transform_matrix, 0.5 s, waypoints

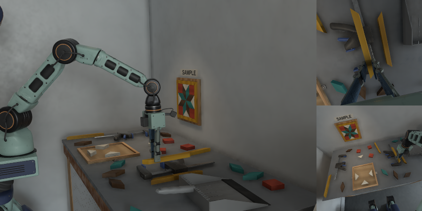R 533 -274 80, 2 0 -100, 0 -100 0, 18. Base. Camera 12 -1453 472, 41 90 -14, 91 -42 -3
matrix: 1.000 -0.004 0.017 0.533 -0.004 -1.000 -0.004 -0.274 0.017 0.004 -1.000 0.080; gripper: 0.018
base: 0.000 0.000 0.000

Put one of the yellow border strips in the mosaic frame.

matrix: 1.000 -0.003 0.017 0.478 -0.003 -1.000 0.009 -0.081 0.017 -0.009 -1.000 0.084; gripper: 0.010
